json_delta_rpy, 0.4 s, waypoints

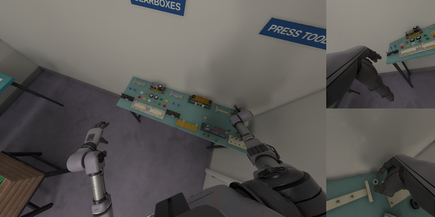R 295 -705 28, 19 7 -98, 11 -99 -5, 12, tips 15 28 124, 22 66 125, 5 44 74, -11 40 66, -27 38 59. L 435 276 231, 21 -9 -97, -94 24 -23, 96, tips 15 12 123, 26 -105 124, 5 -106 125, -16 -106 122, -40 -102 103. Base. Camera 212 -19 933, 34 -13 -93, -35 -94 0

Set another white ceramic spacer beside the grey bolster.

{"right": {"position": {"x": 2.6, "y": 1.2, "z": -16.0}, "rotation": {"roll": -0.3, "pitch": -0.4, "yaw": 0.3}, "grip": 0.12, "thumb": {"thumb_x": -0.7, "thumb_y": 0.7, "thumb_z": -0.1}, "index": {"index_x": 0.1, "index_y": -0.9, "index_z": 0.0}, "middle": {"middle_x": 0.0, "middle_y": -0.1, "middle_z": -0.5}, "ring": {"ring_x": -0.2, "ring_y": 0.0, "ring_z": 0.1}, "little": {"little_x": -0.3, "little_y": -0.1, "little_z": 0.1}}, "left": {"position": {"x": 0.2, "y": 0.2, "z": 0.3}}, "base": {"forward": 0.3, "left": 0.3, "turn_left": 0.0}}
